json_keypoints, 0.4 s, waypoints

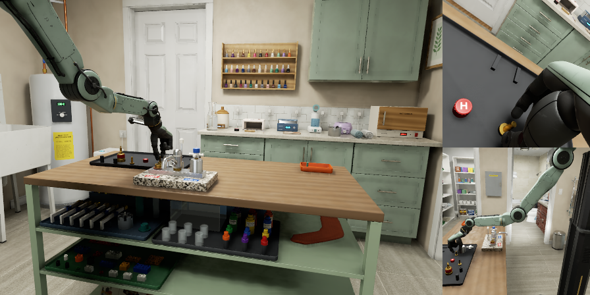R 763 46 863, 0 0 -100, 100 9 0, 12, tips 19 35 149, 21 78 150, 8 53 90, -13 48 80. Base. Camera -340 -804 1143, 89 42 -17, 43 -90 2
{"arm": {"points": [762.4, 45.9, 982.8, 746.8, 44.9, 862.8, 778.4, 47.8, 862.9], "thumb": [19.3, 34.6, 148.6], "index": [20.6, 78.0, 149.8], "middle": [8.3, 52.7, 89.5], "ring": [-13.3, 48.2, 79.9]}, "base": [0.0, 0.0, 0.000]}

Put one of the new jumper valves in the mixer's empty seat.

{"arm": {"points": [762.3, 46.0, 982.7, 750.7, 45.3, 862.7, 774.5, 47.5, 862.7], "thumb": [19.4, 40.5, 148.6], "index": [20.6, 74.0, 149.8], "middle": [8.3, 52.7, 89.0], "ring": [-13.3, 48.1, 80.0]}, "base": [0.1, 0.0, 0.000]}
